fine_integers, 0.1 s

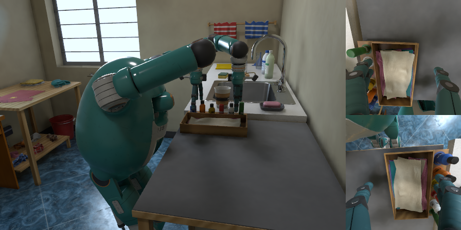R 250 180 139, -1 0 -100, -3 100 0, 126, tips 0 -75 145, 12 74 146, -12 74 147. L 435 180 143, 1 1 -100, 3 -100 -1, 126, tips 0 75 146, 12 -74 147, -12 -74 147. Base. Camera 508 -1005 524, -28 89 -35, 96 29 -4
24986,17968,13905,528,-31353,-11,12610,0,-7477,14530,1151,7421,14633,-1151,7382,14657,43488,17955,14274,-31323,-499,-84,12610,0,7541,14590,1151,-7373,14694,-1151,-7371,14688,0,0,0

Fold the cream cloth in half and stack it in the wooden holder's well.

25412,16645,14550,384,-31353,120,12610,0,-7507,14554,1152,7416,14639,-1152,7410,14687,43947,16639,14927,-31328,-399,-81,12610,0,7551,14598,1151,-7358,14706,-1152,-7357,14700,1,-6,0
